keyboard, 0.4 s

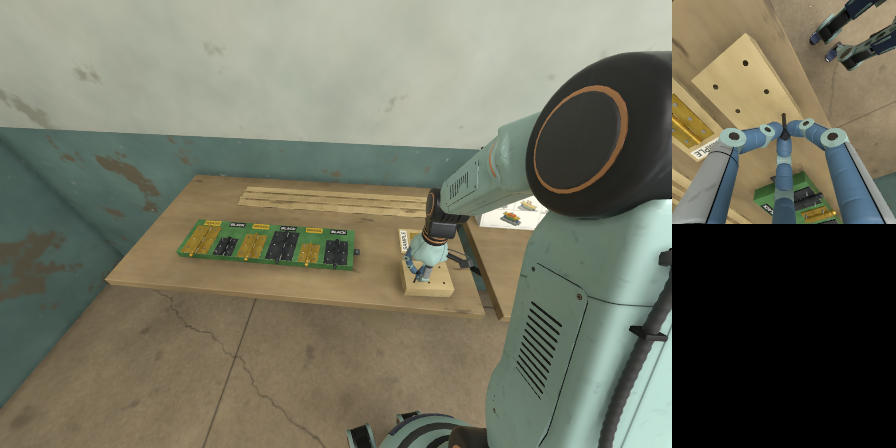R 236 587 380, 0 100 0, -91 0 -40, 6, tips 0 -11 146, 11 6 146, -9 5 146. Base. Head -12 46. Camera 1538, 0 72 70, 100 0 0

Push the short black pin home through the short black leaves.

> r34 z6 thumb 0 0 1
